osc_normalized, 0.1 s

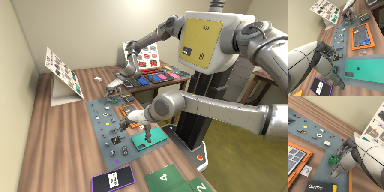R 523 -214 15, 2 13 -99, 100 -8 1, 21, tips 15 24 122, 17 77 124, 7 47 80, -10 43 71. L 547 160 93, 0 0 -100, -50 87 0, 104, tips 9 10 133, 25 -112 135, 6 -113 135, -11 -113 131. Base. Camera 744 496 528, -45 -71 -54, -86 50 7

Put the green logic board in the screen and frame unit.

[0.000, 0.000, 0.000, 0.000, 0.000, 0.000, 0.59, 0.000, 0.000, 0.000, 0.000, 0.000, 0.000, 0.000, 0.000, 0.000, 0.000, 0.000, 0.000, 0.000, 0.000, 0.000, 0.000, 0.000, 0.000, -1.00, 0.000, 0.000, 0.000, 0.000, 0.000, 0.000, 0.000, 0.000, 0.000, 0.000, 0.000, 0.000, 0.000, 0.000, 0.000]
